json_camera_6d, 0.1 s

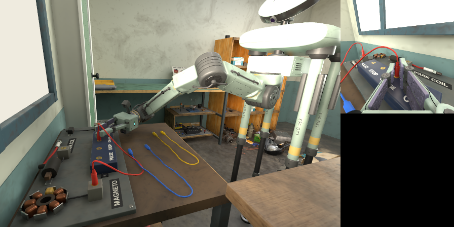R -236 63 611, -48 27 -83, -88 -19 44, 10. Base. Camera 310, 5 -96 -27
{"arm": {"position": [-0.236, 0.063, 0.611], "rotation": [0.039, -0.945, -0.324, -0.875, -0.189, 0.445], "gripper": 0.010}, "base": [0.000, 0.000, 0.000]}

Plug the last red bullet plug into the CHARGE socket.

{"arm": {"position": [-0.238, 0.078, 0.614], "rotation": [0.020, -0.939, -0.344, -0.875, -0.183, 0.448], "gripper": 0.000}, "base": [0.000, 0.000, 0.000]}
